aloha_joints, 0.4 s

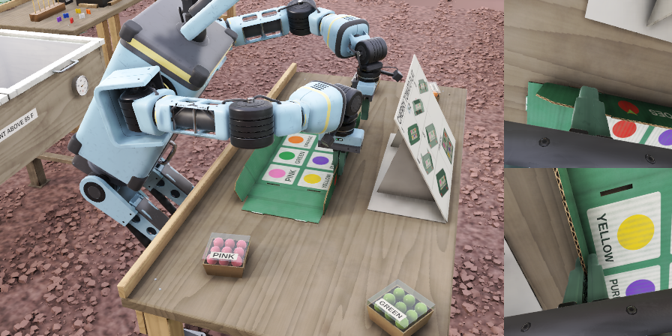R joints 132 26 -104 87 -80 81 -24, 564 -124 837, -2 1 -100, -99 11 2, 2. L joints 135 24 -106 73 -76 83 -139, 617 156 866, -1 0 -100, -11 -99 0, 0. Torso joints 313. Base. Camera 644 -1392 1636, -21 82 -53, 97 22 -4
[2.358, 0.416, -1.845, 1.277, -1.320, 1.456, -2.429, 0.00, 2.311, 0.452, -1.813, 1.520, -1.393, 1.415, -0.422, 0.02, 0.313, 0.000, 0.000, 0.000]

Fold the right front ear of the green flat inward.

[2.346, 0.529, -1.864, 1.521, -1.383, 1.393, -2.297, 0.00, 2.303, 0.452, -1.819, 1.521, -1.399, 1.407, -0.417, 0.00, 0.313, 0.000, 0.000, 0.000]
